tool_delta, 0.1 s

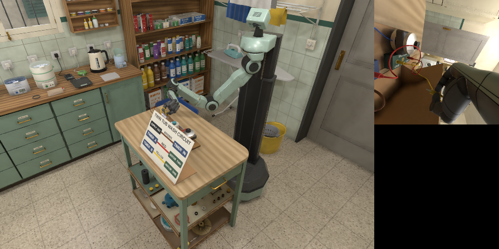R -149 855 1326, -58 38 -72, 74 -13 -66, 0, tips 23 43 129, 25 66 131, 8 54 75, -13 52 67. Base. Camera 1077, -1 58 81, 100 1 0

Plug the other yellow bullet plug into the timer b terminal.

R506450487496498497501t501509495i501492496m500501499r500500499 B500500500
